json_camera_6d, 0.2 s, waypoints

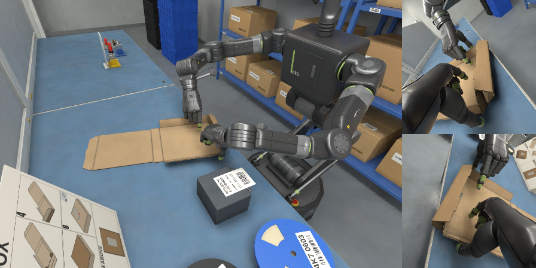R -11 -52 961, 9 73 68, 12 67 -73, 41, tips 15 8 125, 15 85 126, 6 43 74, -10 40 66, -21 40 59. L 46 45 833, -16 61 78, 47 74 -48, 61, tips 15 5 124, 15 -98 125, 6 -43 74, -10 -40 66, -21 -39 59. Base. Camera 1386, 2 -78 -62
{"right": {"position": [-0.011, -0.052, 0.961], "rotation": [0.989, -0.144, 0.027, 0.118, 0.668, -0.735], "gripper": 0.041, "thumb": [0.015, 0.008, 0.125], "index": [0.015, 0.085, 0.126], "middle": [0.006, 0.043, 0.074], "ring": [-0.010, 0.040, 0.066], "little": [-0.021, 0.040, 0.059]}, "left": {"position": [0.046, 0.045, 0.833], "rotation": [0.866, -0.294, 0.404, 0.474, 0.740, -0.477], "gripper": 0.061, "thumb": [0.015, 0.005, 0.124], "index": [0.015, -0.098, 0.125], "middle": [0.006, -0.043, 0.074], "ring": [-0.010, -0.040, 0.066], "little": [-0.021, -0.039, 0.059]}, "base": [0.000, 0.000, 0.000]}

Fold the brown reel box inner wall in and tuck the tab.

{"right": {"position": [-0.009, -0.042, 0.954], "rotation": [0.991, -0.135, 0.024, 0.113, 0.705, -0.700], "gripper": 0.041, "thumb": [0.015, 0.008, 0.125], "index": [0.015, 0.084, 0.126], "middle": [0.006, 0.043, 0.074], "ring": [-0.010, 0.040, 0.067], "little": [-0.021, 0.040, 0.059]}, "left": {"position": [0.043, 0.035, 0.840], "rotation": [0.866, -0.293, 0.406, 0.477, 0.726, -0.494], "gripper": 0.061, "thumb": [0.015, 0.005, 0.124], "index": [0.015, -0.098, 0.125], "middle": [0.006, -0.044, 0.074], "ring": [-0.010, -0.041, 0.065], "little": [-0.021, -0.039, 0.059]}, "base": [0.000, 0.000, 0.000]}
